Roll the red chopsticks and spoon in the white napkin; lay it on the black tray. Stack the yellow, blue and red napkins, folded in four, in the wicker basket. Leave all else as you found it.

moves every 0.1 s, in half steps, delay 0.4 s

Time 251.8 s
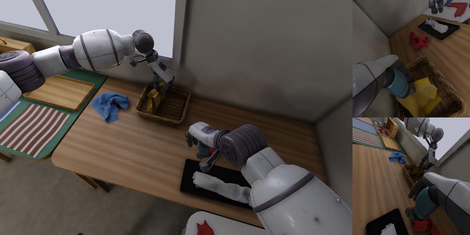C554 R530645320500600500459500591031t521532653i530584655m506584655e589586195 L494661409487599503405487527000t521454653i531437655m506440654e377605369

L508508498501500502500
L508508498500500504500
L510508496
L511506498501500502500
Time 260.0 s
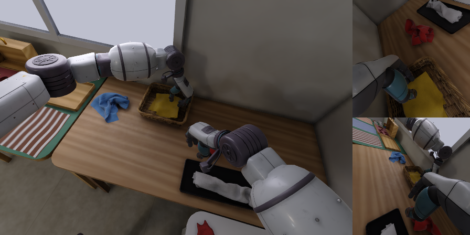C554 R531645320500600500459500591031t521532653i530584655m506584655e589586194 L514672403470595507408469523027t521465653i530418655m506418654e404604366

L457464503499480491500
L449468505499480491500
L443470507499478491500
L437474508499480491500e417488499
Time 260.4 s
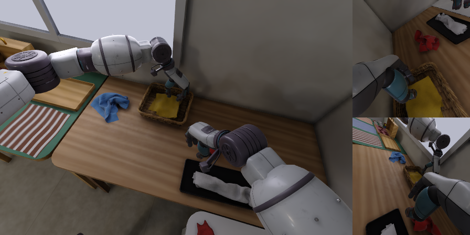C554 R530645320500600500459500591031t521532653i530584655m506584655e589586194 L510662402484599503402484512027t521465653i530418655m506418654e389603369

L434478508500482493500
L433482509500482493500
L433486509499482494500
L431492510499484494500
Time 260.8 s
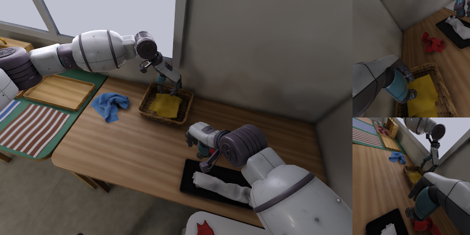C554 R530645320500600500459500591031t521532653i530584655m506584655e589586194 L500655403490600501401490497027t521465653i530418655m506418654e373602370

L431496510500486496500e427494484
L437496508500486496500e431492484
L461496505
L485500502
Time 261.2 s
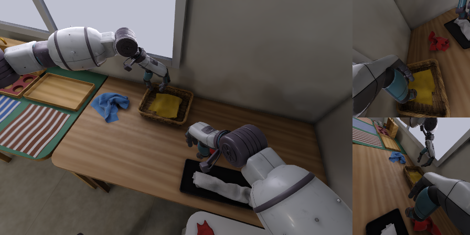C554 R530645320500600500459500591031t521532653i530584655m506584655e589586194 L486651404496600500401496484027t521465653i530418655m506418654e356600368

L501500502500500500500
hold
hold
L528512497500506500500t500502500i500498500m500499500
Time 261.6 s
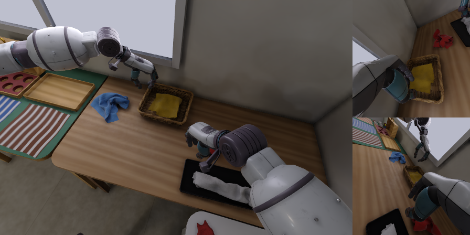C554 R530645320500600500459500591031t521532653i530584655m506584655e589586195 L474650406499600500403499475027t521465653i530418655m506418654e342600365

L559526492500510500500t500506500i500495500m500495500
L575542489500514500500t500507500i500493500m500494500
L572550491500516500500m500495500
L559558492500516500500e557526505
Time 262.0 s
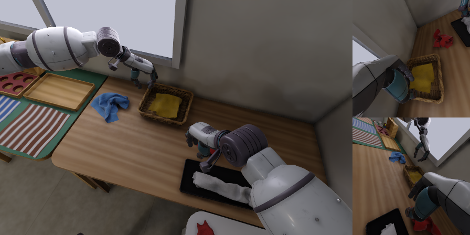C554 R531645320500600500459500591031t521532653i530584655m506584655e589586194 L474650406499600500403499475027t521465653i530418655m506418654e342600365

L543560494501516497500e546526502
L523566495501512497500e527530498
L508570498500506500500
L503566501
